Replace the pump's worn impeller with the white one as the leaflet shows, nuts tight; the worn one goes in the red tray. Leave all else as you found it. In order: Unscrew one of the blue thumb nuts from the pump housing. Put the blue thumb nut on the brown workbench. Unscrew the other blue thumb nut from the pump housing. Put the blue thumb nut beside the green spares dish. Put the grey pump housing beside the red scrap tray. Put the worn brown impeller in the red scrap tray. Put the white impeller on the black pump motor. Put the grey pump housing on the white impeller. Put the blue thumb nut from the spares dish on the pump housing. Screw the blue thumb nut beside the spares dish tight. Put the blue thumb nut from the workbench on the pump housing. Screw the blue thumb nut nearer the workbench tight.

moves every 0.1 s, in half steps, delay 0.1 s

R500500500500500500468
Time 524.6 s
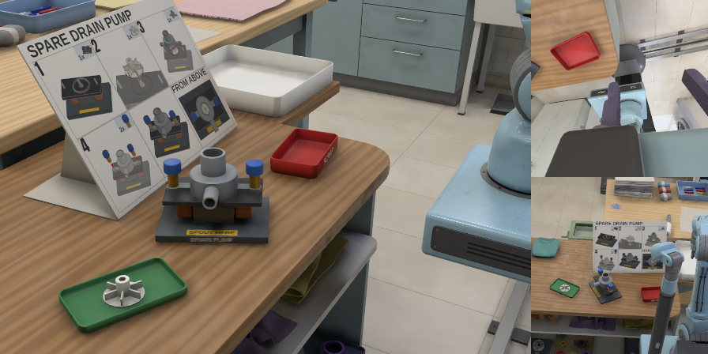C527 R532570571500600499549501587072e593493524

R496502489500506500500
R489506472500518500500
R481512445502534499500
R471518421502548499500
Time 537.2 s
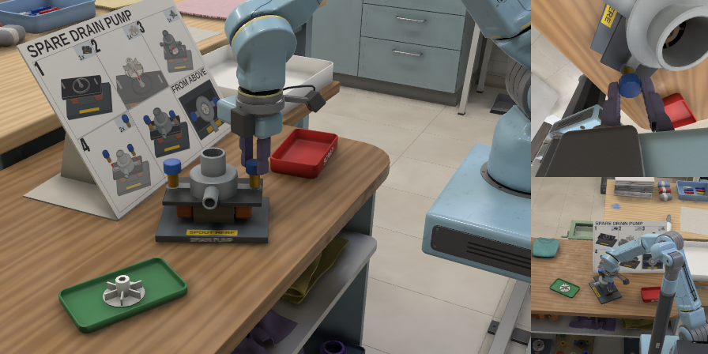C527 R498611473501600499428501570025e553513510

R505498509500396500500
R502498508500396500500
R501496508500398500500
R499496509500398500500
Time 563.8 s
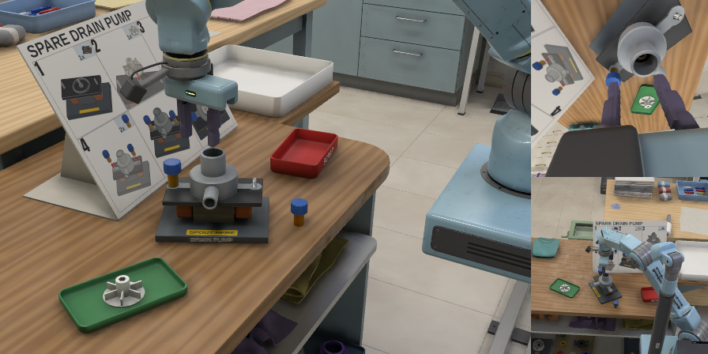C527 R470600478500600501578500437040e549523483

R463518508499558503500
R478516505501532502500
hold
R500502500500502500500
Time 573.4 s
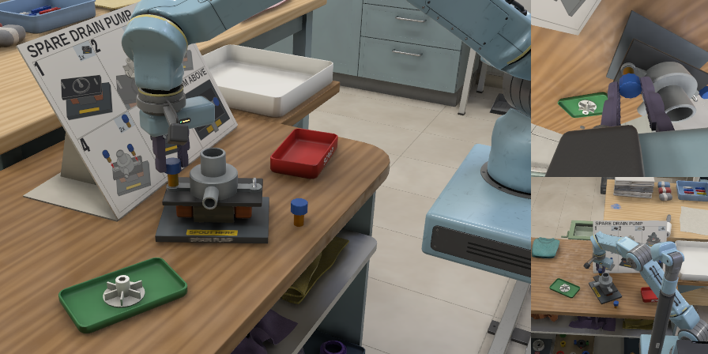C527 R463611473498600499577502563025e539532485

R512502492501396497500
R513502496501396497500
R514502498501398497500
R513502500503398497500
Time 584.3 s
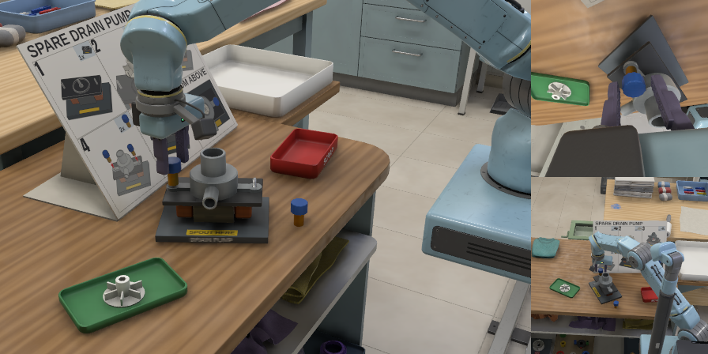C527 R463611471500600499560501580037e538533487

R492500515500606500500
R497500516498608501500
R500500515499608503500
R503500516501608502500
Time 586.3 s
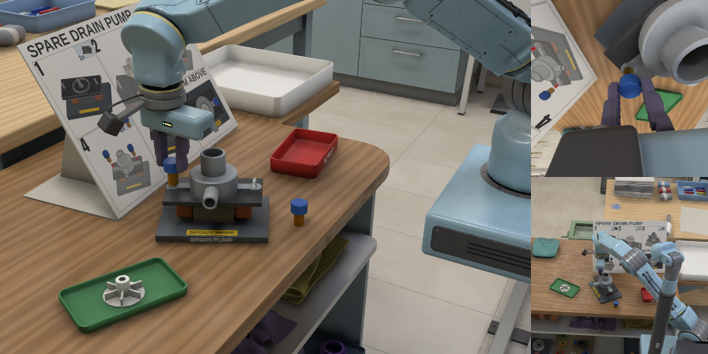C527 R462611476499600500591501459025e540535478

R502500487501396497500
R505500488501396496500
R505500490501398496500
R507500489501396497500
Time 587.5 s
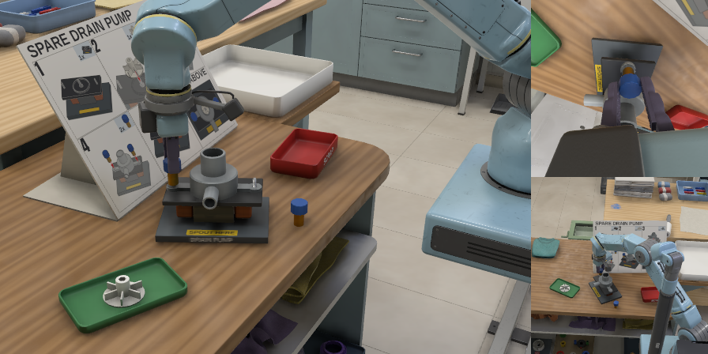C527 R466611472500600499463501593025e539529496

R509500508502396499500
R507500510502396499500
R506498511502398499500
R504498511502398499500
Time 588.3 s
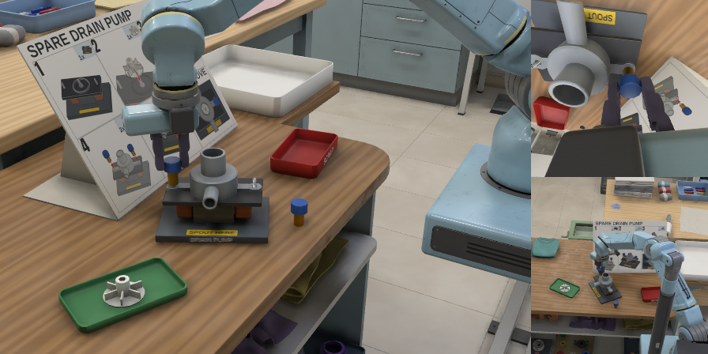C527 R468611477500600500408500461025e536530509

R495494506500426500500
R499494503500468500500
R500494500500492500500
hold
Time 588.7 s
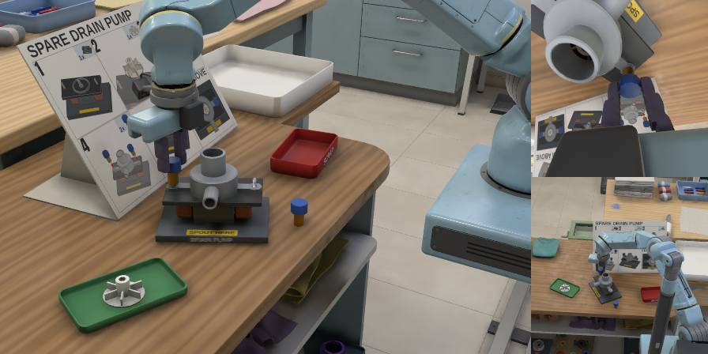C527 R467611478500600500440500420025e535531513

hold
R500494500500500500512
hold
hold
hold
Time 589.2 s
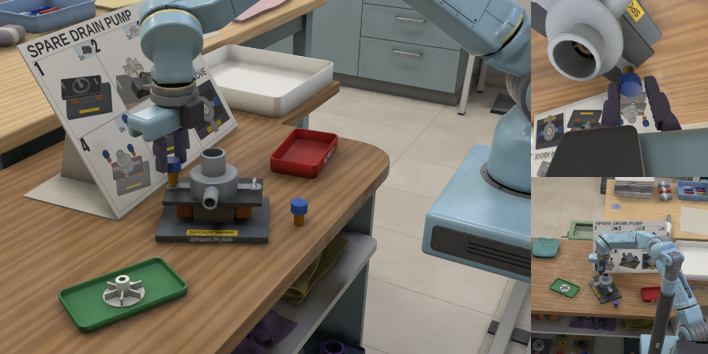C527 R467610478500600500441500419035e535531513

R502502499500510500500
R508504498500546500500
R513506496500582500500
R512504492500596500500
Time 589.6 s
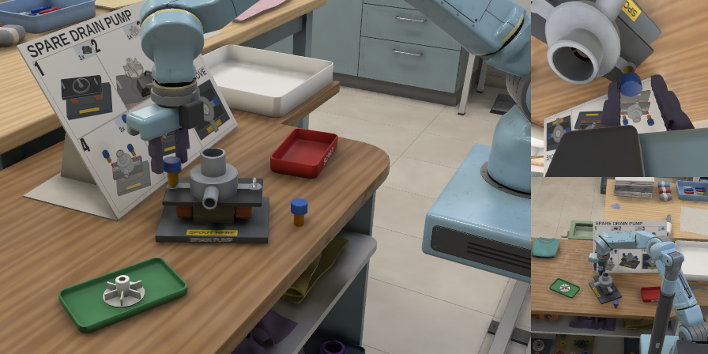C527 R468610478500600500429500430037e536530512

R507502489500600500500
R503500484500604500500
R499500484500606500500
R495500485501608502500
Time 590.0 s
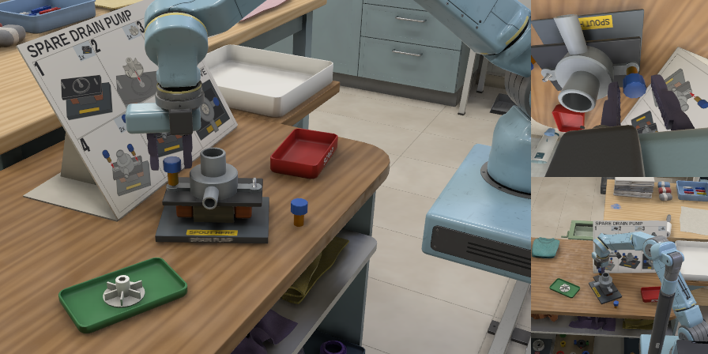C527 R470611475501600500400501498037e538528506

R494500487501608502500
R492500488500608500500
R488500489500606500500
R487502492501606502500
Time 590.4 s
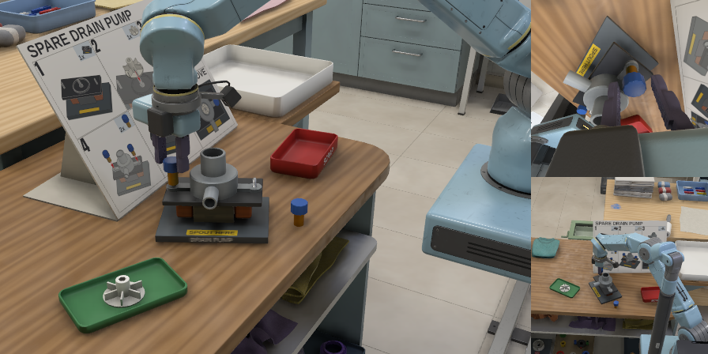C527 R468611472501600500431501572037e539528498

R486500494501608502500
R485500499498608501500
R484500501498608501500
R485500505500606500500
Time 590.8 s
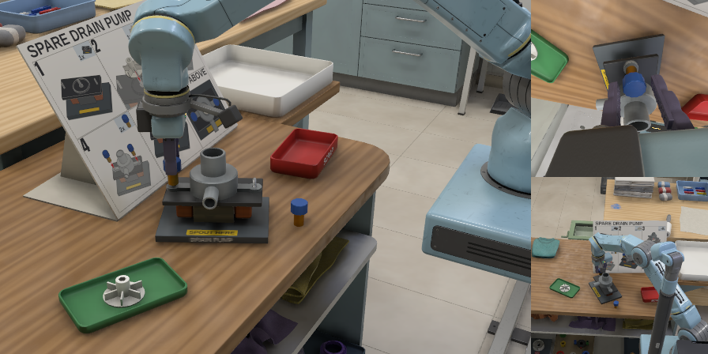C527 R465611471500600499507501600037e539531491

R485500507500608500500
R488502510501606502500
R492500513501608502500
R494500514500608500500
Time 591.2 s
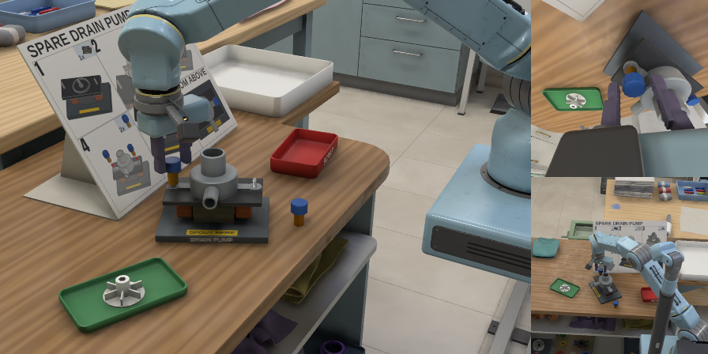C527 R462611472499600500577501563037e538533485

R497500516500608500500
R499500515499606503500
R503500516499608503500
R507500515500608500500
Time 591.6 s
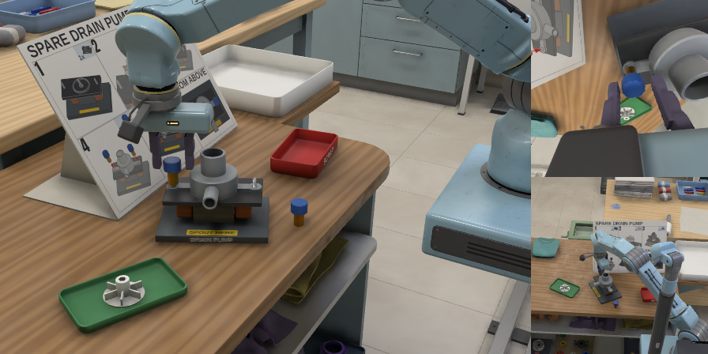C527 R461611475499600500599501486037e539535480

R508500512500606500500
R509500508501588502500
R511500503501564502463
R508500499501536502500
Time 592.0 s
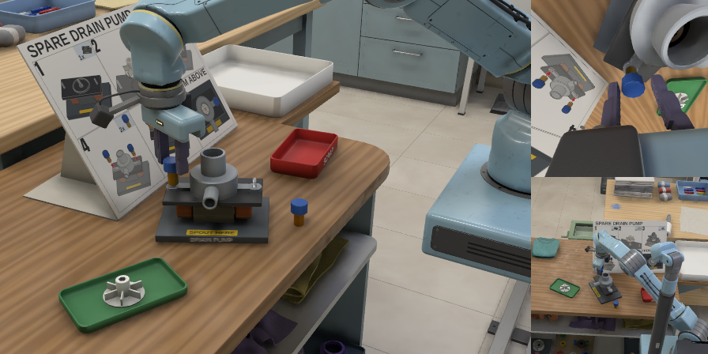C527 R463611478500600500562500421037e541536475

R502500499500512500500
R500500500
hold
hold
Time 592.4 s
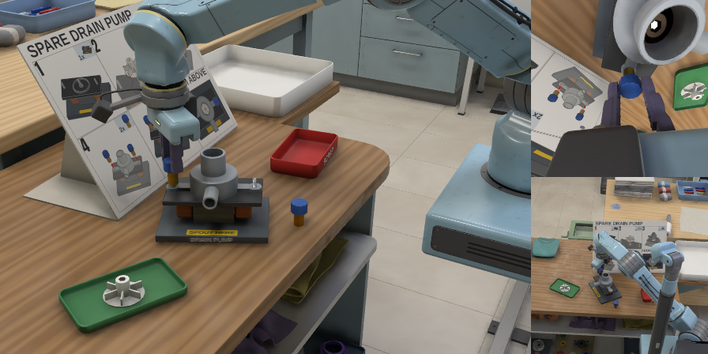C527 R464611477500600501548501412026e542536473

R500500500500496500500
R497500497500464500500
R494500494499424498500
R493500490499400498500
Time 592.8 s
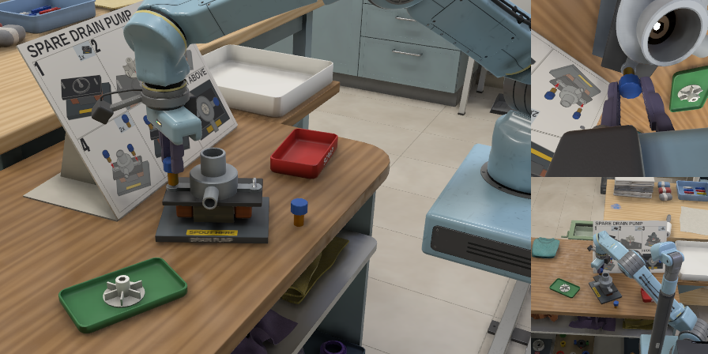C527 R464611477500600501557501418025e542536474

R494500489499396498500
R496500489501396497500
R500500487501396497500
R502500487501398497500
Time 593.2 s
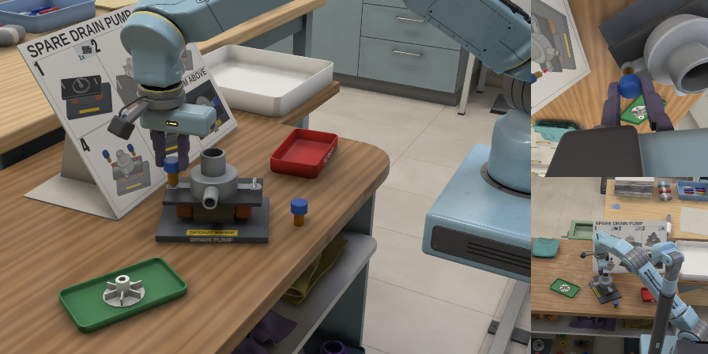C527 R462611475499600500598501482025e540534480

R505500488501398496500
R507500489501398496500
R507500489501396496500
R510500491503398497500e497496516
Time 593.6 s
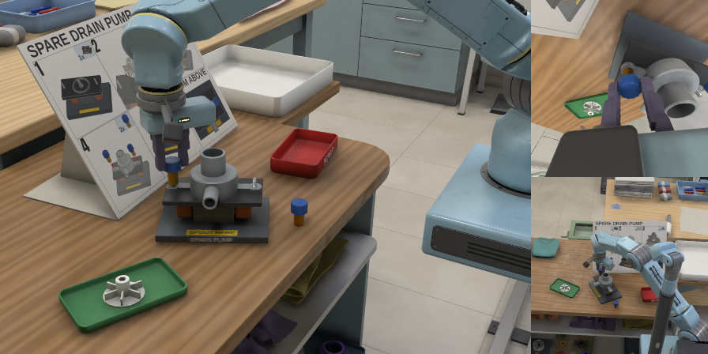C527 R463611473498600499582502557025e539532486

R510500493503398497500e499496515
R513500494503396497500
R514500498503398497500
R513500500503398497500
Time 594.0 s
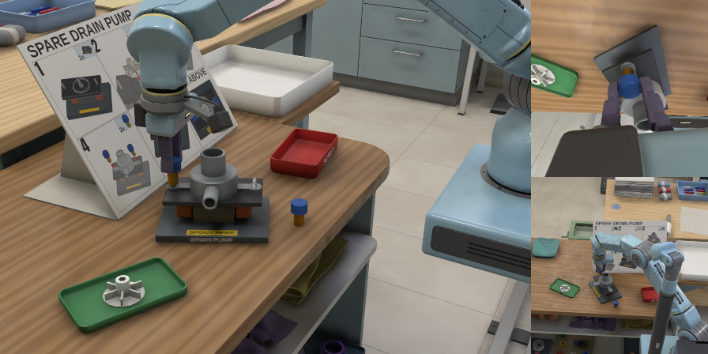C527 R465611472499600498517502599025e539530491

R513500502503398497500
R512500505504396499500
R511500507504398499500
R509500508502396499500
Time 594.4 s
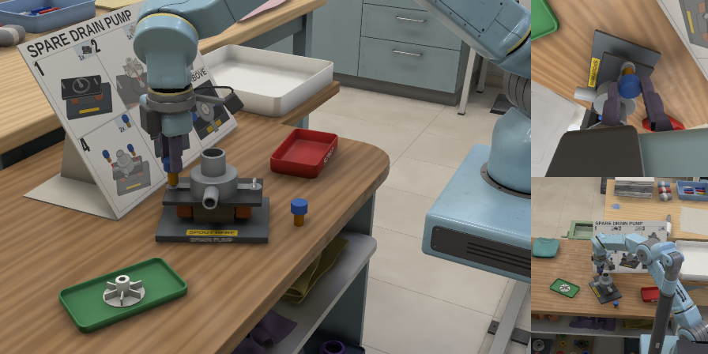C527 R467611473500600498442501582025e538529498

R507498510502396499500
R506498511502398499500
R504498511500398500500
R502496512500396500500
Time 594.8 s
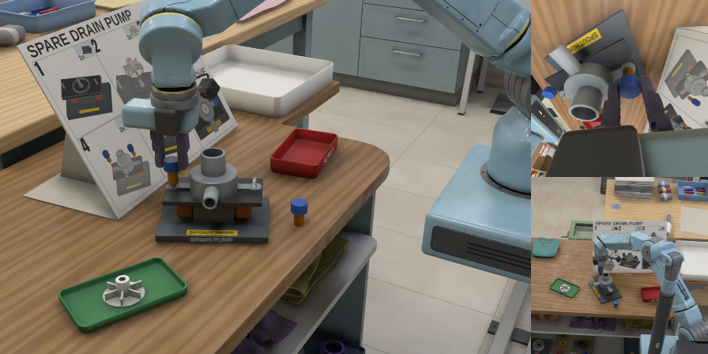C527 R468611474501600500403501525025e537529505

R499496511500396500500
R497496509500398500500
R495496510500400500500
R494500506500432500500
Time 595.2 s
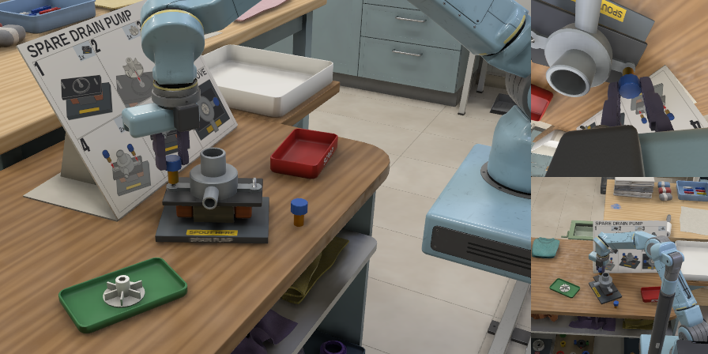C527 R468610477500600500419500441025e536530511

R497500503500472500500
hold
hold
R500482500500502500500
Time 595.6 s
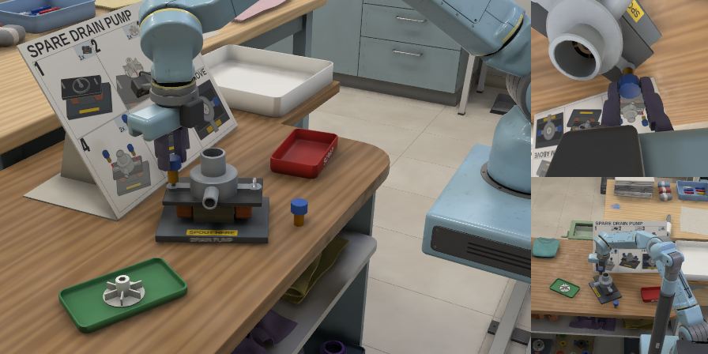C527 R467610478500600500441500419025e535531513

R501466496500508500500
R508464479500534500500
R513474462500564500500
R516488451500582500500e517484440
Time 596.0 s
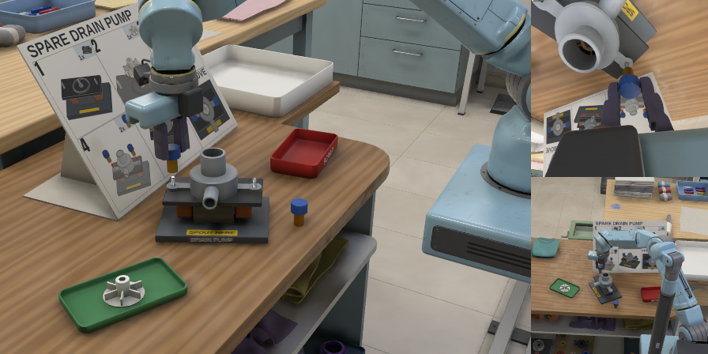C527 R467605477500600500436500423025e537529511

R515500447500588500500e517488436
R516510445500590500500
R517516448501590502500
R517518446501590502500
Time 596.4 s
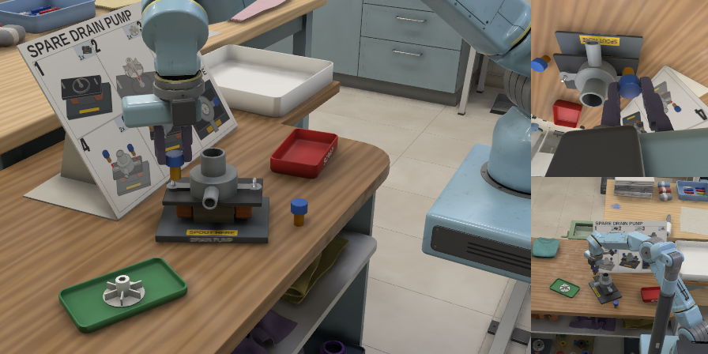C527 R471604465501600500401501483025e540527499

R516520445500590500500
R517526446500590500500
R518530444501592502500
R518532444499594503500
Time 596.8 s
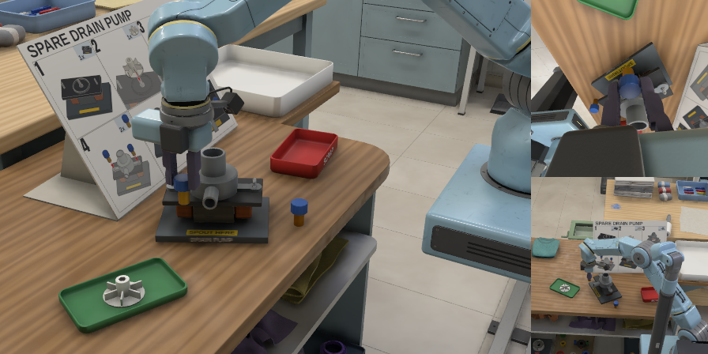C527 R475609453501600500414501551025e542528488

R518536444498596501500
R518542444500596500500
R515552449500582500500
R513560460498568501500
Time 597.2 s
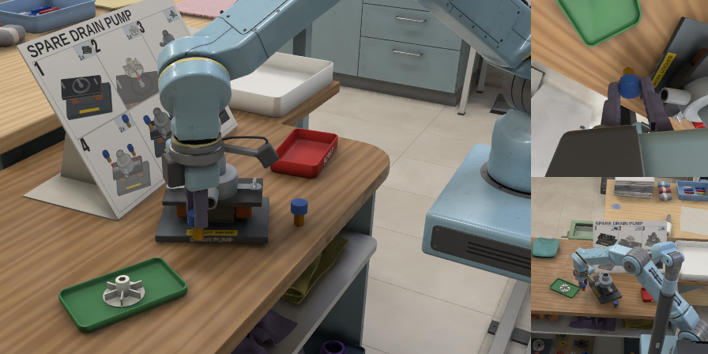C527 R479617440500600500469500595025e544532475

R507554477500544500500
R503538491500518500500
R501520497
hold
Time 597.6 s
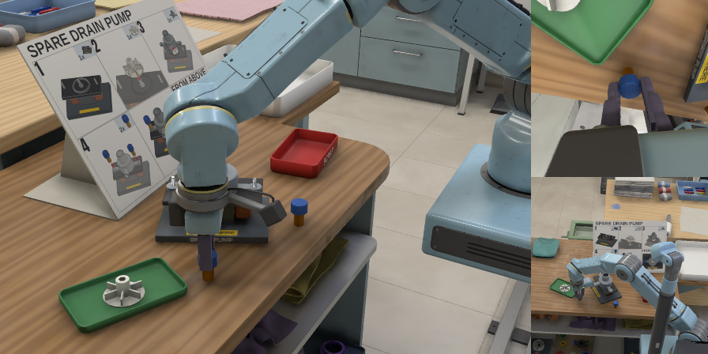C527 R481628434500600500503500600025e543538468

hold
R501506502500500500515
hold
hold
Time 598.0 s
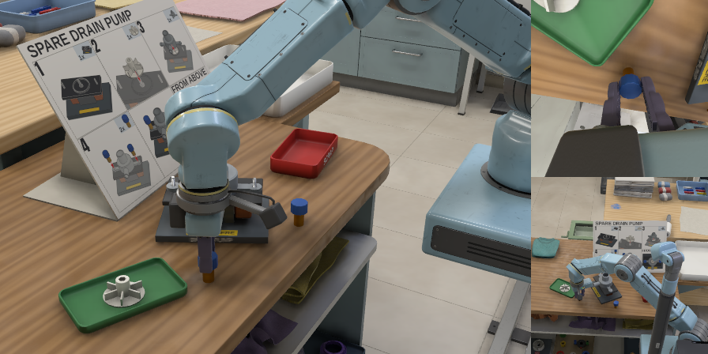C527 R481629434500600499504501600029e544538468

hold
R499496498
R499484496
R499464498500502500512
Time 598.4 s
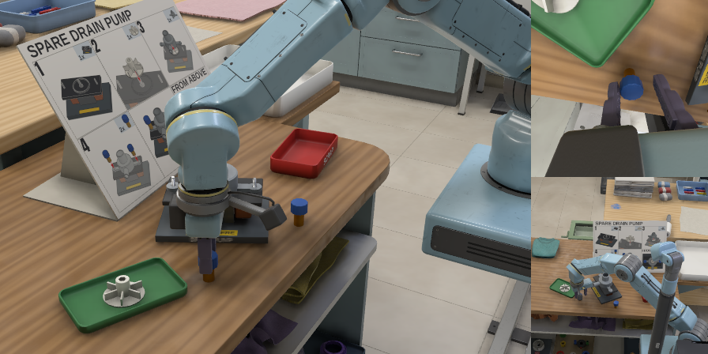C527 R481628434500600499504501600040e543538468

R499440511500514500500
R494422529500532500500
R492422553500558500500
R489432573500578500500
